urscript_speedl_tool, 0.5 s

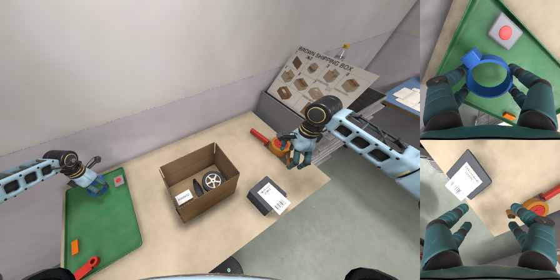R 308 490 333, 0 100 -1, 0 1 100, 69, tips 19 -43 131, 19 42 131, -19 43 131, -19 -43 131. L -503 664 288, 0 100 0, 92 0 -40, 59, tips 19 36 130, 19 -39 131, -19 -39 131, -19 37 131. Base. Head 0 50. Camera 731, 0 76 65, 100 0 0

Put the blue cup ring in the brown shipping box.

speedl(in_tool([0.000, 0.000, 0.000, 0.00, 0.00, 0.00]), a=5) # right
rq_move(96) # right
set_thumb([0.000, 0.000, 0.000]) # right
set_index([0.000, 0.000, 0.000]) # right
set_middle([0.000, 0.000, 0.000]) # right
set_ring([0.000, 0.000, 0.000]) # right
speedl(in_tool([0.085, 0.186, -0.225, 0.00, 0.00, 0.14]), a=5) # left
rq_move(154) # left
set_thumb([0.000, 0.002, 0.001]) # left
set_index([0.000, 0.000, 0.000]) # left
set_middle([0.000, 0.000, 0.000]) # left
set_ring([0.000, 0.002, 0.001]) # left
set_base([0.000, 0.000, 0.000])
set_head([0.00, 0.00])
